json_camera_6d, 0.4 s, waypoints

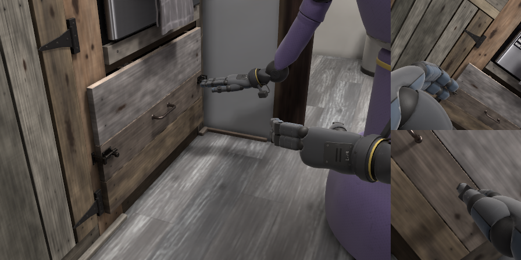R 99 -101 1406, -37 68 63, -88 -48 0, 26, tips 52 88 63, 26 130 84, 7 130 84. L 182 -3 684, -5 -23 97, 100 -3 4, 83, tips 17 11 104, 26 -92 107, 7 -92 107. Camera 629, -2 -89 -46
{"right": {"position": [0.099, -0.101, 1.406], "rotation": [-0.301, 0.558, -0.773, -0.879, -0.477, -0.001], "gripper": 0.026, "thumb": [0.052, 0.088, 0.063], "index": [0.026, 0.130, 0.084], "middle": [0.007, 0.130, 0.084]}, "left": {"position": [0.182, -0.003, 0.684], "rotation": [-0.024, -0.973, -0.231, 0.999, -0.034, 0.039], "gripper": 0.083, "thumb": [0.017, 0.011, 0.104], "index": [0.026, -0.092, 0.107], "middle": [0.007, -0.092, 0.107]}}

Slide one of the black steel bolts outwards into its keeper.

{"right": {"position": [0.108, -0.108, 1.439], "rotation": [-0.241, 0.560, -0.793, -0.936, -0.351, 0.037], "gripper": 0.026, "thumb": [0.051, 0.089, 0.063], "index": [0.026, 0.129, 0.084], "middle": [0.007, 0.130, 0.084]}, "left": {"position": [0.182, -0.003, 0.684], "rotation": [-0.023, -0.973, -0.230, 0.999, -0.033, 0.039], "gripper": 0.083, "thumb": [0.017, 0.011, 0.104], "index": [0.026, -0.092, 0.107], "middle": [0.007, -0.092, 0.107]}}
